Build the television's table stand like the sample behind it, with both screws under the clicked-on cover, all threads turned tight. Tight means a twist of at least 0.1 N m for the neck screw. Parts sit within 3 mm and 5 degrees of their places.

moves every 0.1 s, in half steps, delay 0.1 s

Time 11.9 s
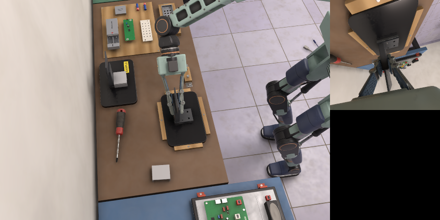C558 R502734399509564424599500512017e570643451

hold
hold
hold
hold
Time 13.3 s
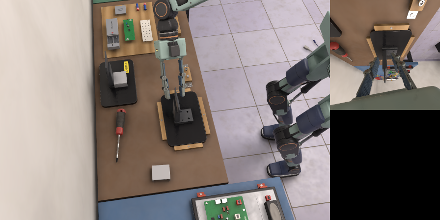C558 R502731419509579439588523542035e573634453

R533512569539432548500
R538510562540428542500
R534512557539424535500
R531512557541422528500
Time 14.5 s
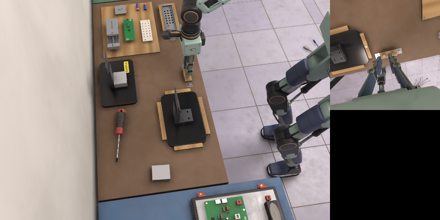C558 R514736445499600500485500599024e585613439

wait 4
R500508497
R502518496500502500500
R502528496
R502532496500502500500
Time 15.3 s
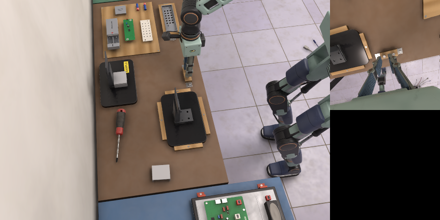C558 R515738445500600500486500599024e584615438

R500526497
R499516498500502500500
R500506500
hold
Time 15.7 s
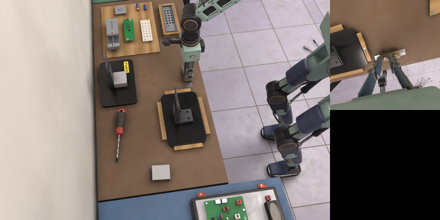C558 R515744444500600500487500599024e582618438

hold
hold
R500500500500500500476
hold
hold
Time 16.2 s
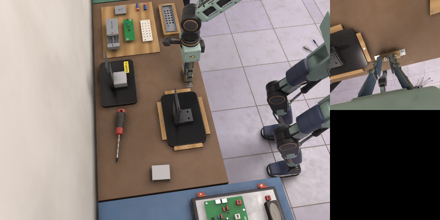C558 R515744444500600500487500599024e582618438

hold
hold
hold
hold
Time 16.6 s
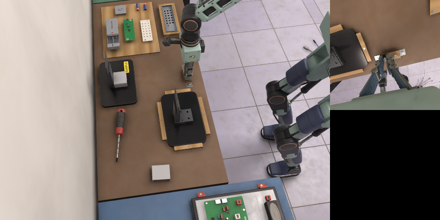C558 R515744444500600500487500599010e582618438

hold
R500490500
R500478497
R500464487
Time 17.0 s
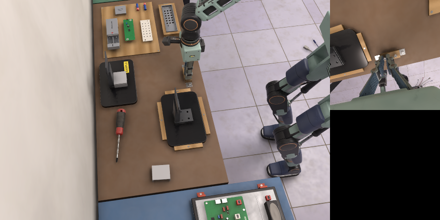C558 R515742444500600500487500599010e583616438

R499460470
R498468437502500499500
R496482410
R497492392
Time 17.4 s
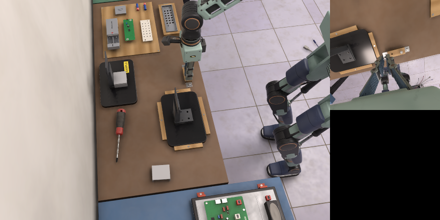C558 R514735431500600500487500599010e586614432

R496496384
R496496382
R496498387
R496504407
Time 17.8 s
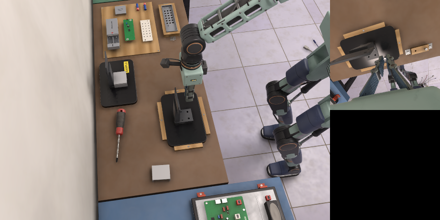C558 R514734409501600501487499599010e587617422

R497508430
R497510458498498501500
R499512483
R500508497
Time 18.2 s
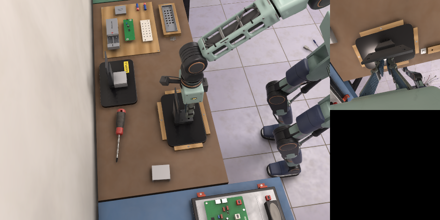C558 R513736396500600501486499599010e587623415

hold
hold
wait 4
R500502500
R500504500500502500500
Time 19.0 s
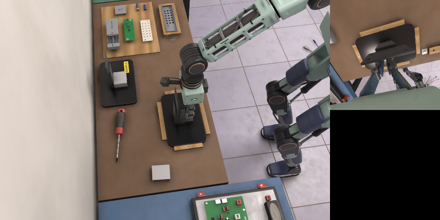C558 R514736396500600500486500599010e587623415

R502508499e502504490
R502510499
R500510497
R500510500
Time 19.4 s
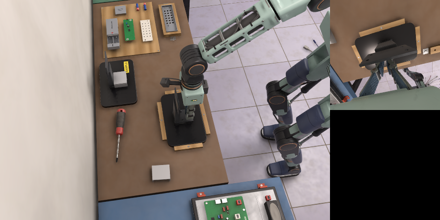C558 R514738396500600500487500599010e587624414

R500510500
R500510500
R500508500
R500508500
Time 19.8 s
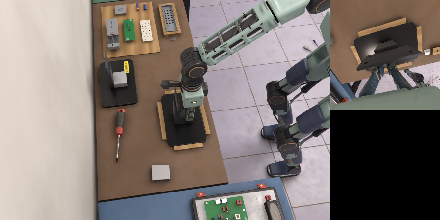C558 R514740396500600500487500599010e587625414

R500506500
hold
hold
R500500500500500500510
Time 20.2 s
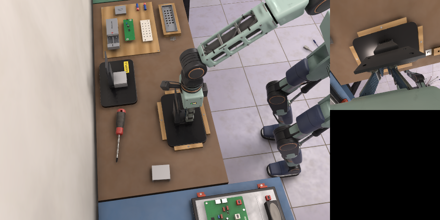C558 R514741396500600500487500599010e586626414

R500500500500500500505
hold
hold
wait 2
R501490502
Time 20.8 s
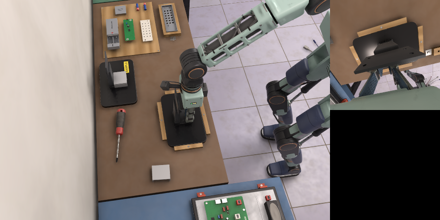C558 R514741396500600500487500599015e586626414

R502478506500500500509
R500468526
R499468550
R500480585
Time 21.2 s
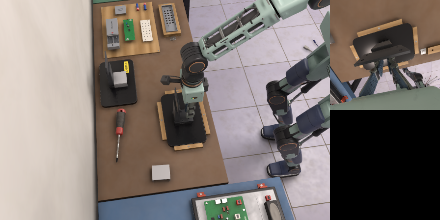C558 R514736401500600500487500599015e588621417

R500494611
R500502627
R502506628
R502506628
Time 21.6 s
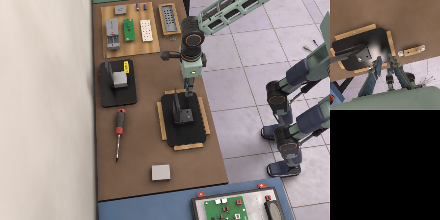C558 R514735427500600500487500599024e586615430

R502508625
R501514605
R501524580
R500532547e487518516
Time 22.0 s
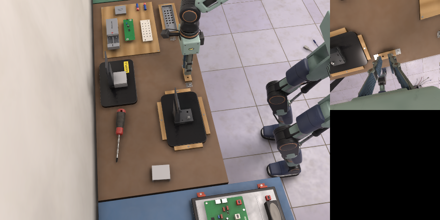C558 R514739450500600500487500599024e583615442

R501532520
R501524504
R500514500
hold
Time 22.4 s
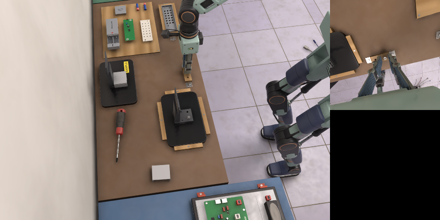C558 R514744453500600500487500599024e581618442

hold
R500500500
hold
R500500500500500500476
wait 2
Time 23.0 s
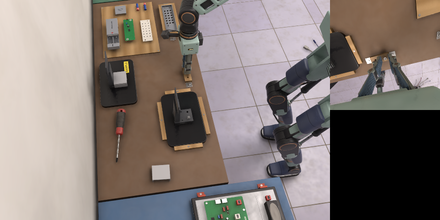C558 R514744453500600500487500599022e581618442

hold
hold
hold
hold
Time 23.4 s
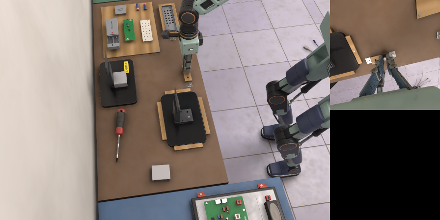C558 R514744453500600500487500599010e581618442

hold
R500490500
R500478497
R500464484
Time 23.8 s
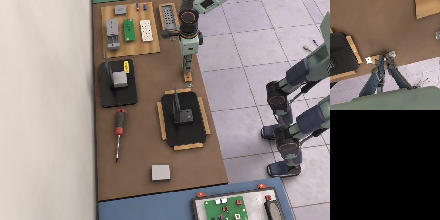C558 R514742453500600500487500599010e581618442

R499460467
R498468434
R497480404
R498492388
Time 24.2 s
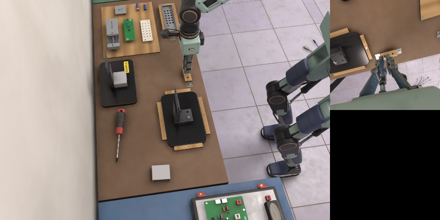C558 R514735439500600500487500599010e585614435

R499496382
R498498380
R496498382
R497504402
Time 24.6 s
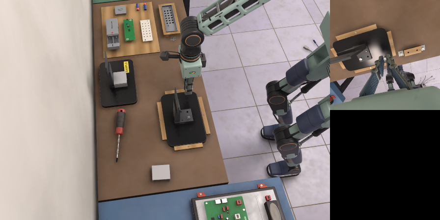C558 R513734416500600501487499599010e587616426

R499508426
R500512456
R500512482
R499508496
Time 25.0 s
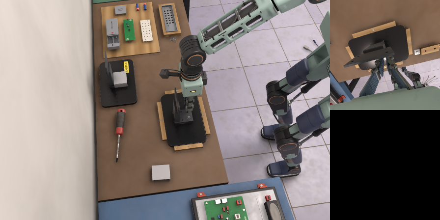C558 R513736403500600501487499599010e587621418

hold
hold
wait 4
R500502500
R500504500
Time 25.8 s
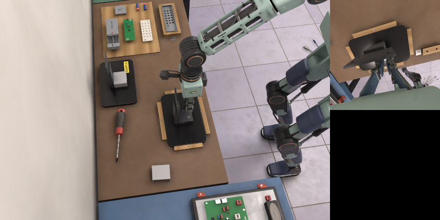C558 R513737402500600500487500599010e587621418

R500506500
R500508500
R500510500498498501500
R498510501
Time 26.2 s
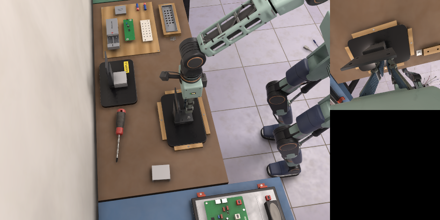C558 R513739402500600500487500599010e586622418

R498508501500500500500
R500510500
R502510499
R500508500
